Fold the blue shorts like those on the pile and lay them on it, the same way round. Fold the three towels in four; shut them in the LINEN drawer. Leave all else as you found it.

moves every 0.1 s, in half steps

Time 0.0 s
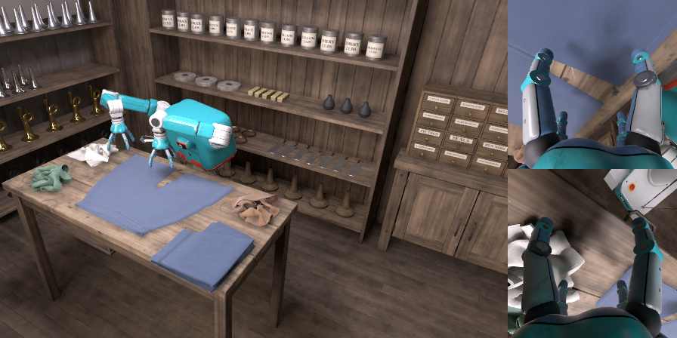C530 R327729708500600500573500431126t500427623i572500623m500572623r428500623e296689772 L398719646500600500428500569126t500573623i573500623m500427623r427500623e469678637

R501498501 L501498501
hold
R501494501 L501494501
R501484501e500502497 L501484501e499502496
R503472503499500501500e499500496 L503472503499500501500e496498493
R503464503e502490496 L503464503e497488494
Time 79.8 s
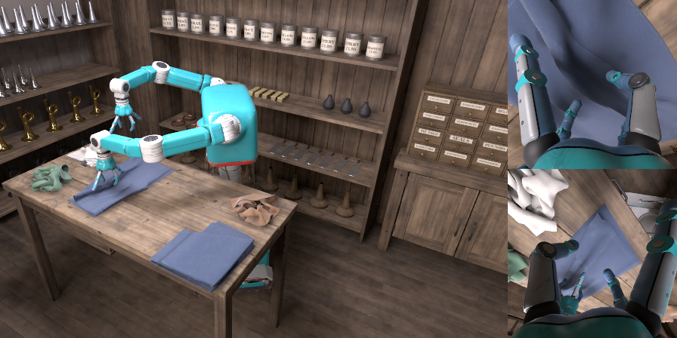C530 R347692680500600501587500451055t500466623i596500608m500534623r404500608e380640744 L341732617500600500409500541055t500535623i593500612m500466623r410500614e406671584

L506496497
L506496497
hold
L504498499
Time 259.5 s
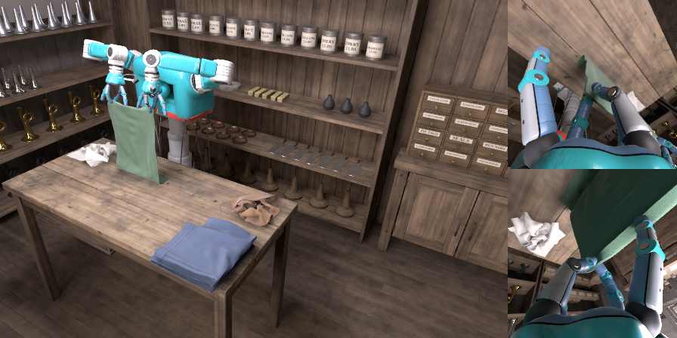C530 R346650657487595471452468418000t500500622i576500622m500513622r425500622e305609726 L395648628491599485451483414000t500508625i576500622m500494628r424500622e471609646

R485528475496500501500 L485528475
R485528475496500501500 L487528474
R487528474496500501500 L487528474
R485528475496500501500 L487526474501500499500
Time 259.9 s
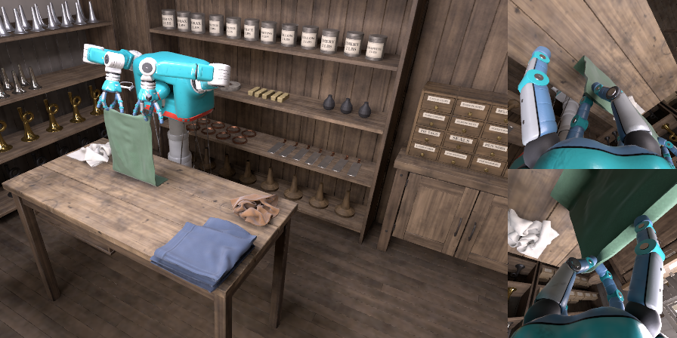C530 R342657651487594468452466419000t500500622i576500622m500513622r425500622e304614724 L392655622491599486451483414000t500508625i576500622m500494628r424500622e468612643

R484528474496500501500 L485526475
R484528474496500501500 L487528474
R487528474496500501500 L487528474
R487528474496500501500 L487528474
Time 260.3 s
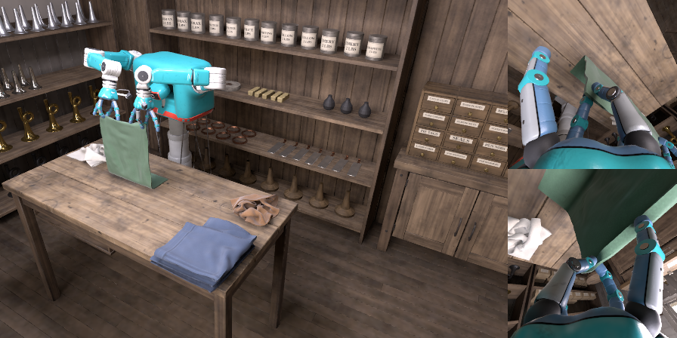C530 R339663645486593465452463420000t500500622i576500622m500513622r425500622e305619723 L388662616492599487451484414000t500508625i576500622m500494628r424500622e464615641

R484528474494500500500 L487528474
R485528475496500501500 L484528474
R485528475494500503500 L487528474
R485528475 L487526474
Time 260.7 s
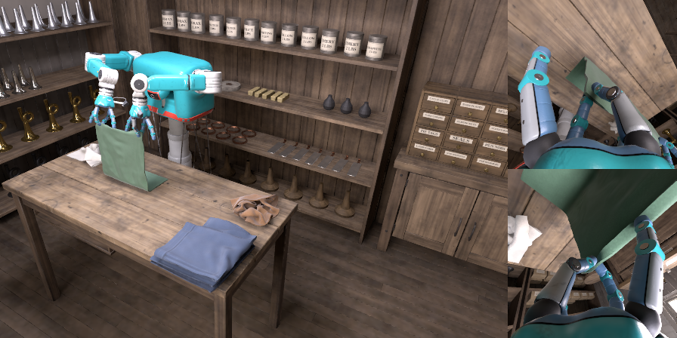C530 R335670639485591462453460422000t500500622i576500622m500513622r425500622e306624721 L385668610492599487451484414000t500508625i576500622m500494628r424500622e459618639

R485528475496500501500 L487526474
R485528475496500501500e510518493 L485528475501500499500
R485528475496500501500e511514495 L487528474
R485528475496500501500 L487526474e476508495
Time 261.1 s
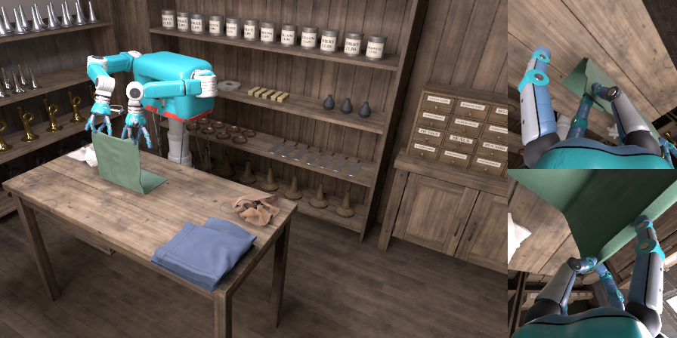C530 R332677633485590460453458423000t500500622i576500622m500513622r425500622e308628720 L382675604493599488451486414000t500508625i576500622m500494628r424500622e454622637

R487528474496502501500 L487526474
R484526474496502501500 L485526475
R484528474496500501500 L488530476
R487526474496500501500 L488526476
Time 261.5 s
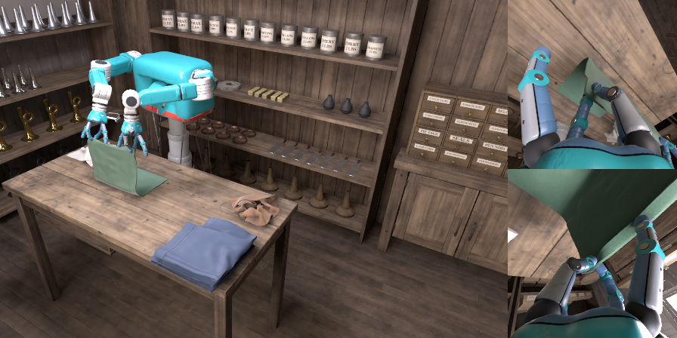C530 R328684626484589457453455424000t500500622i576500622m500513622r425500622e312633718 L378682598492599488451485414000t500508625i576500622m500494628r424500622e449625636

R488524478496500501500 L488522478
R489518483496500501500 L489518483
R492512488 L493512487
R495506494 L497506494
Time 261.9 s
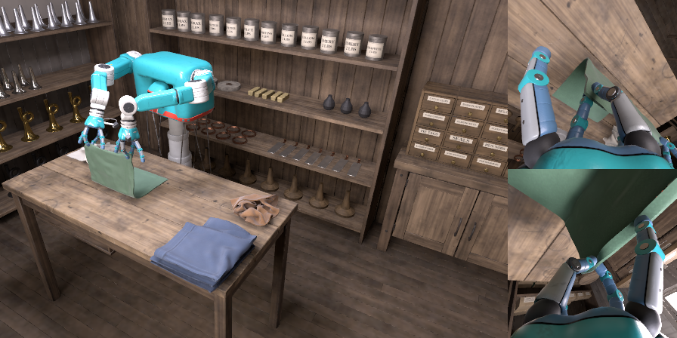C530 R326688623483588456453453425000t500500622i576500622m500513622r425500622e316637717 L376686595492599488451485414000t500508625i576500622m500494628r424500622e445628635

L500500497500498500500
R501498501
hold
hold
hold
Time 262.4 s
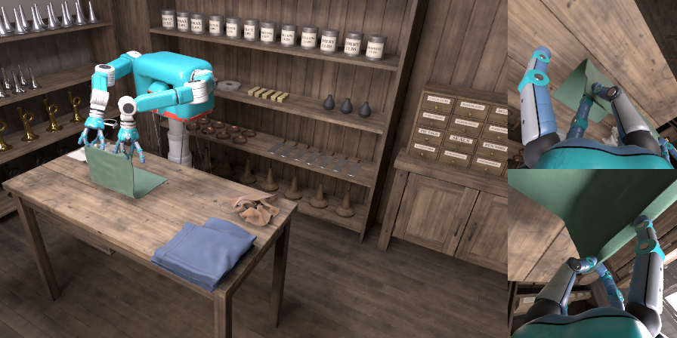C530 R326689622483588456453453425000t500500622i576500622m500513622r425500622e317638717 L376686594493599488452486414000t500508625i576500622m500494628r424500622e444628635

hold
hold
hold
hold
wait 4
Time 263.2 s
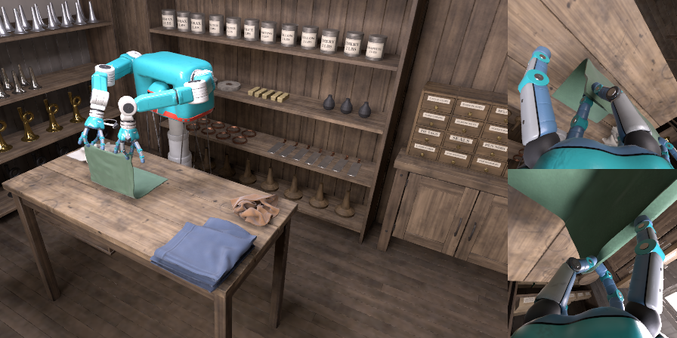C530 R326689622483588456453453425000t500500622i576500622m500513622r425500622e317638717 L376686594492599488452486414000t500508625i576500622m500494628r424500622e444628635

hold
R503500506 L504500507
R505502511501500499500 L507504513
R509508519504500499500 L512510519497500500500
